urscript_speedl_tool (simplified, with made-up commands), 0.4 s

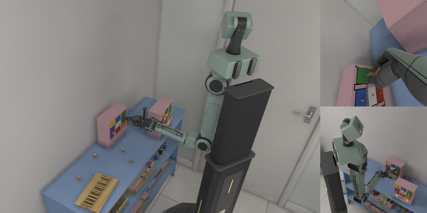R -129 1216 1581, -92 22 33, 40 52 75, 4, tips 21 40 148, 22 72 149, 8 54 76, -14 51 68. Base. Camera 1375, 4 57 82, 100 -8 0

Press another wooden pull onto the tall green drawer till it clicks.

speedl(in_tool([0.007, -0.001, 0.016, 0.00, 0.00, 0.00]), a=5)
rq_move(255)
set_thumb([0.000, 0.000, 0.000])
set_index([0.000, 0.000, 0.000])
set_middle([0.000, 0.000, 0.000])
set_ring([0.000, 0.000, 0.000])
set_base([0.000, 0.000, 0.000])
